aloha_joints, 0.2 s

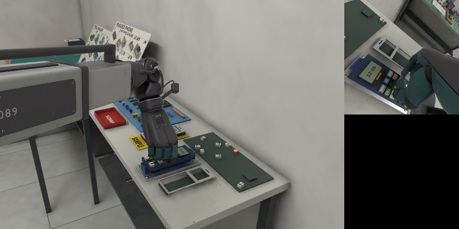R joints -17 81 120 -23 -96 125, 615 96 42, 8 16 -98, -29 -94 -17, 0, tips 18 35 104, 19 60 104, 7 35 82, -9 31 74, -17 32 66. Torso joints 698. Base. Camera 176 -379 479, 63 64 -43, 72 -70 1
[-0.295, 1.422, 0.120, -0.403, -1.670, 2.185, 0.00, 0.018, 0.035, 0.104, 0.019, 0.060, 0.104, 0.007, 0.035, 0.082, -0.009, 0.031, 0.074, -0.017, 0.032, 0.066, 0.698, 0.000, 0.000, 0.000]

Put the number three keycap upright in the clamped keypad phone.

[-0.301, 1.416, 0.123, -0.419, -1.678, 2.191, 0.00, 0.018, 0.038, 0.102, 0.019, 0.057, 0.103, 0.007, 0.034, 0.080, -0.009, 0.030, 0.071, -0.016, 0.032, 0.065, 0.697, 0.000, 0.000, 0.000]
